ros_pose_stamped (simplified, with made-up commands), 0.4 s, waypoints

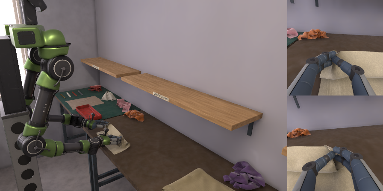R 437 -120 846, 97 4 -25, 4 -100 0, 0, tips 0 -8 145, 12 3 148, -12 5 147. L 453 113 847, 96 -14 -24, -15 -99 0, 0, tips 0 0 144, 12 -6 148, -12 -13 143. Base. Camera -158 -1298 1607, 52 78 -33, 83 -56 0
right_pose: {position: {x: 0.4370, y: -0.1197, z: 0.8463}, orientation: {x: -0.790, y: -0.016, z: -0.612, w: 0.010}}
right_gripper: {position: 0.0000}
right_thumb: {thumb_x: 0.0000, thumb_y: -0.0081, thumb_z: 0.1451}
right_index: {index_x: 0.0115, index_y: 0.0033, index_z: 0.1476}
right_middle: {middle_x: -0.0115, middle_y: 0.0046, middle_z: 0.1466}
left_pose: {position: {x: 0.4533, y: 0.1128, z: 0.8467}, orientation: {x: 0.786, y: -0.060, z: 0.613, w: 0.045}}
left_gripper: {position: 0.0000}
left_thumb: {thumb_x: 0.0000, thumb_y: -0.0003, thumb_z: 0.1436}
left_index: {index_x: 0.0115, index_y: -0.0060, index_z: 0.1476}
left_middle: {middle_x: -0.0115, middle_y: -0.0134, middle_z: 0.1427}
base: {forward: 0.0000, left: 0.0000, turn_left: 0.000}

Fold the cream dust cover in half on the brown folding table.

right_pose: {position: {x: 0.4813, y: -0.1253, z: 0.8863}, orientation: {x: -0.831, y: -0.013, z: -0.557, w: 0.006}}
right_thumb: {thumb_x: 0.0000, thumb_y: 0.0176, thumb_z: 0.1308}
right_index: {index_x: 0.0115, index_y: -0.0182, index_z: 0.1352}
right_middle: {middle_x: -0.0115, middle_y: -0.0152, middle_z: 0.1359}
left_pose: {position: {x: 0.4894, y: 0.1128, z: 0.8867}, orientation: {x: 0.827, y: -0.058, z: 0.558, w: 0.039}}
left_thumb: {thumb_x: 0.0000, thumb_y: -0.0200, thumb_z: 0.1312}
left_index: {index_x: 0.0115, index_y: 0.0173, index_z: 0.1355}
left_middle: {middle_x: -0.0115, middle_y: -0.0090, middle_z: 0.1410}
base: {forward: 0.0002, left: 0.0000, turn_left: 0.000}
